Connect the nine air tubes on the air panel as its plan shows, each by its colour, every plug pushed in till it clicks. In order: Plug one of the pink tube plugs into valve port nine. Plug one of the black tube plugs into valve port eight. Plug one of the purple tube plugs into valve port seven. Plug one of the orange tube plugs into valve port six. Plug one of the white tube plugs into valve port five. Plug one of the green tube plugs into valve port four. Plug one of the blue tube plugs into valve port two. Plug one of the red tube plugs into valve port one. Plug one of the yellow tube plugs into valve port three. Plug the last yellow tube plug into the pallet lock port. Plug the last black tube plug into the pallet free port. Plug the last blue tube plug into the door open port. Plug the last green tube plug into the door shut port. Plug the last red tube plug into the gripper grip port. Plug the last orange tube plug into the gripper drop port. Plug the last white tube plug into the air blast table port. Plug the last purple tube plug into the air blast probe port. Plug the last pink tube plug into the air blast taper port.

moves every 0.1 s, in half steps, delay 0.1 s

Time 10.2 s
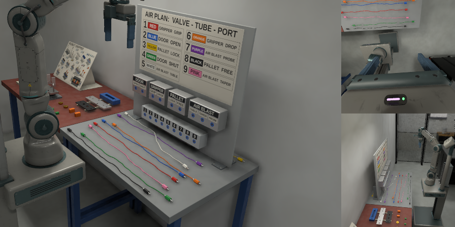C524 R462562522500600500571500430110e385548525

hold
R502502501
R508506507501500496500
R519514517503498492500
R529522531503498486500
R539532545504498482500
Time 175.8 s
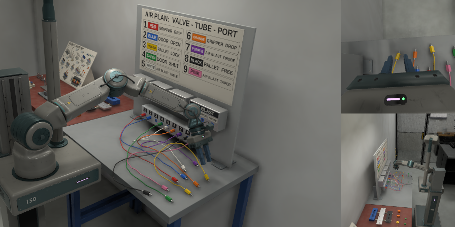C524 R556694553534587464428500431031e451616575

R510532497
R505514498500500500500
hold
hold
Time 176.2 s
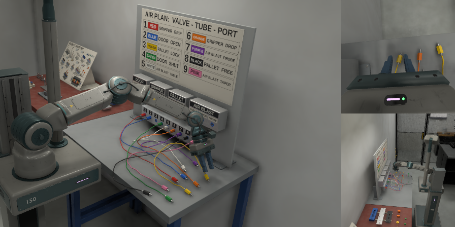C524 R558701552534587463426500432031e454622574

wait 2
R500500500
R500502500500500500507
R497510501
R497520503500498500500
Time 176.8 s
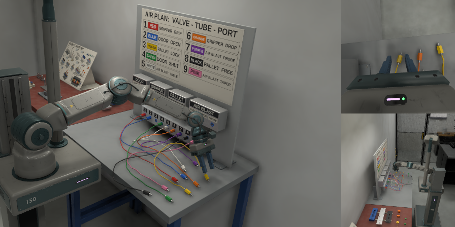C524 R559701552534587463426500432038e455622574

R496532505e497520508
R496538505500498500500e495524509
R497534503
R498522499
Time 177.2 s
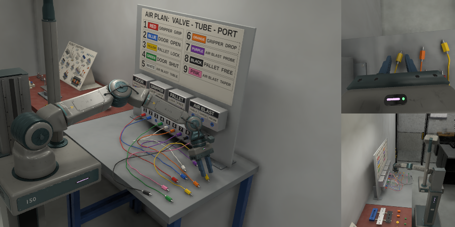C524 R558708553534587463427500432038e454625575

R499514497
R500510500
R499506502
R500506500
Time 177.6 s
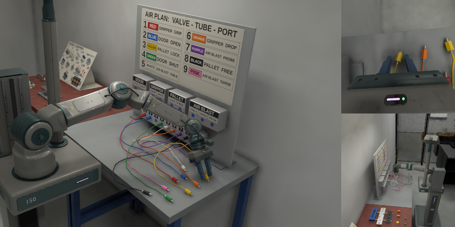C524 R558711553534587463427500432038e455628575

hold
hold
hold
R501500498
R503500497
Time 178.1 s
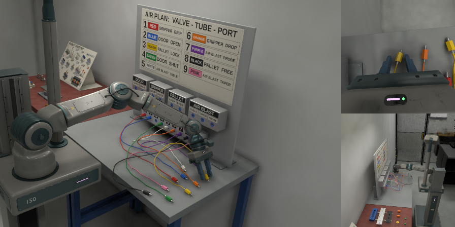C524 R558711553534587463427500432038e455628575

R504500495
R504500495
R503502497
R503502497
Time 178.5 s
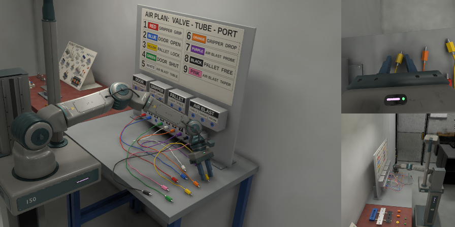C524 R559711552534587463427500432038e456628575

hold
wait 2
R501502496501498498462
hold
hold
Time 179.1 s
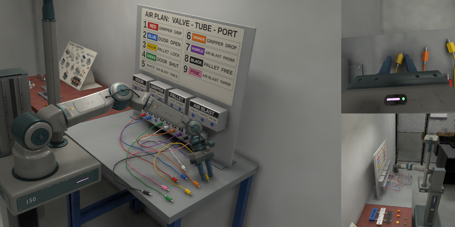C524 R559711552534587463427500431024e456628574

hold
hold
hold
hold
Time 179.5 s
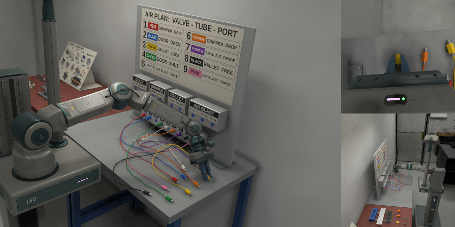C524 R559711552535586464428500431013e456628574

R500502500e511482487
Re514470477
Re519464471
Re516470472
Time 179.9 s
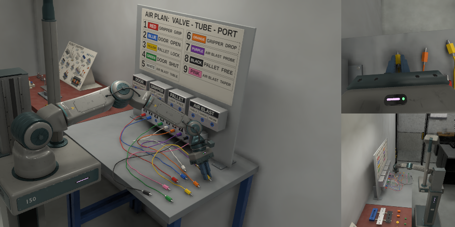C524 R559711552535586464428500431013e457625572

R500504500501500503500e518474468
Re518476466
R495492502e512468472
R489474507e498462487
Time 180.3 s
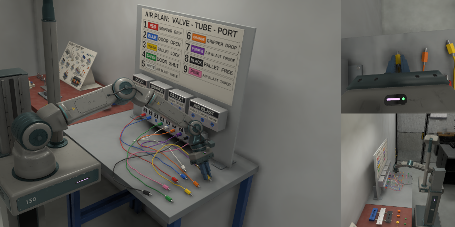C524 R559711552535587464428500431013e460620566

R483442511e479448499
R474418514500496500500e467434503
R470400519500490500500e455416501
R465392522500482500500
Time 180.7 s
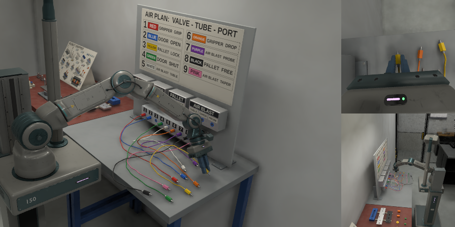C524 R556702554535587465428500430013e457609565

R461390527500472500500
R455396531499466502500
R448406541499462502500
R438418550500460500500
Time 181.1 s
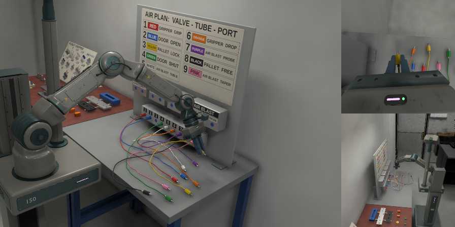C524 R548680559541587471442501419013e446590563

R426436561500460500500
R415454568500460500500
R410476575499460502500
R410492577499460502500
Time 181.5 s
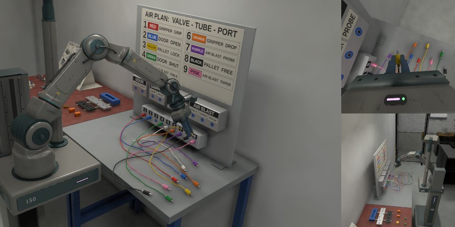C524 R534666571548586484467501406013e431574559

R410506577500460500500
R409514578500460500500
R409516578500460500500
R408516580500460500500
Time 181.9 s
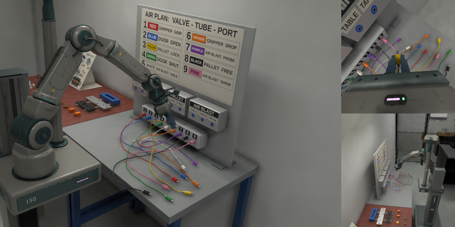C524 R516666587550586497494500400013e420567557

R407518578500462500500e476484485
R407518578499460502500e486486480
R410516577499460502500e490490486
R408516580500460500500e491492495
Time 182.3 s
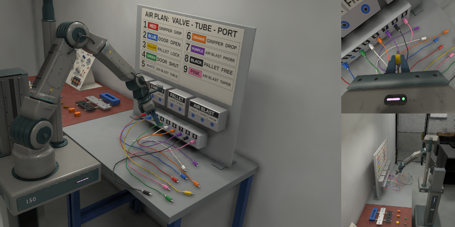C524 R498670603549586511522500402013e414563555

R412522584500460500500e494500504
R419528586502460501500e501510515
R441544590502462501500e517526531
R470556593500464500500e535540546
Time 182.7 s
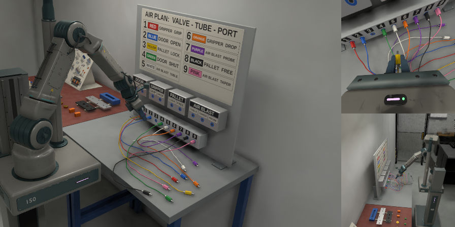C524 R480674620544586524548500412013e412563556

R507564583500470500500e552554550
R536564566500478500500e563560543
R548552551502486501500e561556532
R547536542e551548524
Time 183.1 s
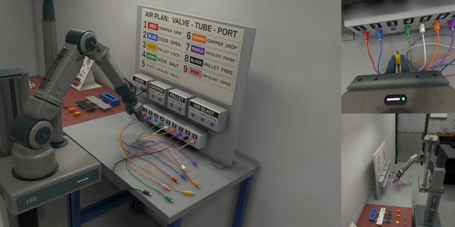C524 R479686637538587532565499424013e421573565

R538520532
R527510524
R517502512
hold
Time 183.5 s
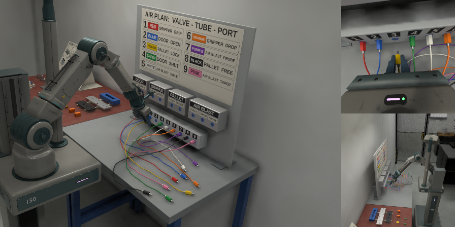C524 R487692644537586534567500426013e430581569

hold
R500500500
R500500500
hold
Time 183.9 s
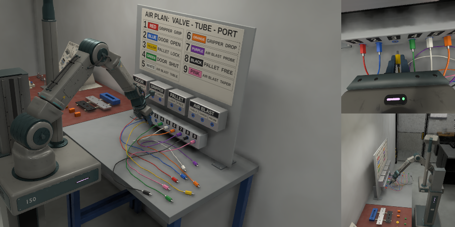C524 R488692645537586534567500426013e430582569

hold
R506498508
R510500518498498499500
R514500522
R510500518
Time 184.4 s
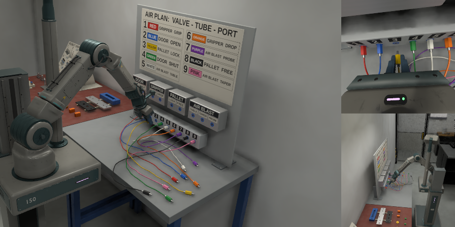C524 R489692646537586534568500426013e431583570

hold
hold
R500498500
hold
hold
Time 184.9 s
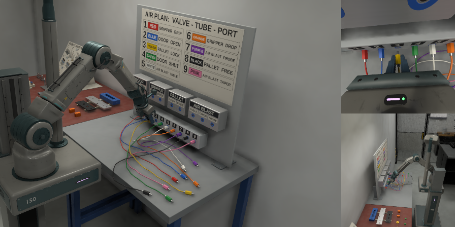C524 R491692649537587534568500427013e433585570

hold
Re508502494
R500500500e522504486
Re530506481
R500500500e535506478
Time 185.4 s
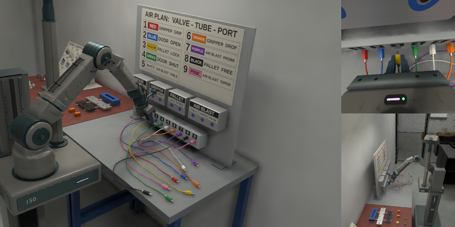C524 R490692649537587534568499427013e434585569

Re538508475
Re541512474
Re541516472
R500500500e544518471
